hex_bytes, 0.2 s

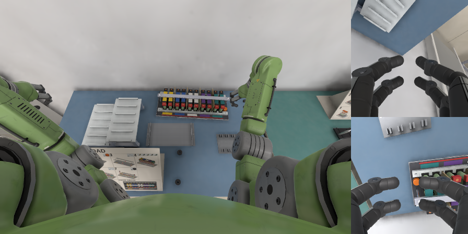R 340 628 408, 1 100 1, -99 1 17, 25, tips 19 -21 131, 18 20 130, -18 21 130, -18 -21 130. L -519 441 302, -32 87 38, -76 0 -65, 17, tips 18 16 146, 18 -17 147, -18 -17 146, -18 16 146. Base. Head 0 62. Camera 825, 0 88 47, 100 0 0

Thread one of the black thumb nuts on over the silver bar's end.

89D94A8927E67FF500CD8800800800800800800800800800800800800800800800800800800DD7800800800800800800800800800800800800800800800800800
